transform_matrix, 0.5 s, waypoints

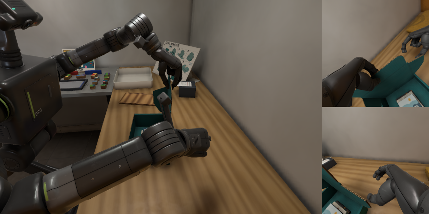R 654 -173 174, -11 70 -70, 99 15 0, 50, tips 15 14 124, 23 79 125, 6 79 125, -10 40 66, -22 39 60. L 603 -4 281, 1 -1 -100, -100 8 -1, 0, tips 17 -40 124, 25 -53 125, 8 -52 124, -9 -40 59, -21 -39 54. Base. Camera 573 -594 539, -1 86 -51, 100 0 -1
right matrix: -0.104 0.989 -0.107 0.654 0.694 0.149 0.704 -0.173 0.712 -0.001 -0.702 0.174; gripper: 0.050; thumb: 0.015 0.014 0.124; index: 0.023 0.079 0.125; middle: 0.006 0.079 0.125; ring: -0.010 0.040 0.066; little: -0.022 0.039 0.060
left matrix: -0.075 -0.997 0.011 0.603 -0.997 0.075 -0.006 -0.004 0.005 -0.011 -1.000 0.281; gripper: 0.000; thumb: 0.017 -0.040 0.124; index: 0.025 -0.053 0.125; middle: 0.008 -0.052 0.124; ring: -0.009 -0.040 0.059; little: -0.021 -0.039 0.054
base: 0.000 0.000 0.000

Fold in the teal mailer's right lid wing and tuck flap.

right matrix: 0.066 0.996 0.059 0.620 0.705 -0.088 0.704 -0.179 0.706 -0.005 -0.708 0.173; middle: 0.007 0.080 0.125; ring: -0.010 0.040 0.065; little: -0.021 0.039 0.059
left matrix: -0.078 -0.997 0.001 0.602 -0.997 0.078 -0.003 -0.005 0.002 -0.001 -1.000 0.272; thumb: 0.018 -0.070 0.109; index: 0.019 -0.036 0.118; middle: 0.005 -0.039 0.117; ring: -0.010 -0.042 0.057; little: -0.021 -0.041 0.052
